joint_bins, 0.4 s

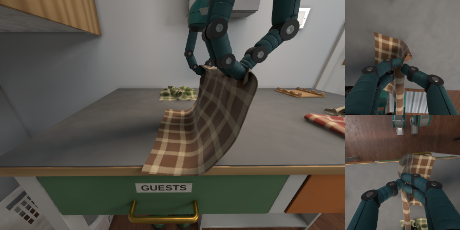R joints 112 58 -65 128 104 -93 6, 360 -85 336, 0 0 -100, 0 100 0, 0, tips 0 -4 142, 12 5 145, -12 6 145. L joints 121 22 -76 62 -83 92 -23, 543 -80 318, 0 0 -100, 1 -100 0, 0, tips 0 4 142, 12 -8 145, -12 -5 144. Torso joints 408. Base. Head 0 25. Camera 191 0 347, 91 0 -42, 0 -100 0

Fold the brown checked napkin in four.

113 137 122 137 113 136 123 0 128 128 128 128 128 128 128 128 128 122 115 123 116 123 119 127 0 128 128 128 128 128 128 128 128 128 128 128 128 128 128 128
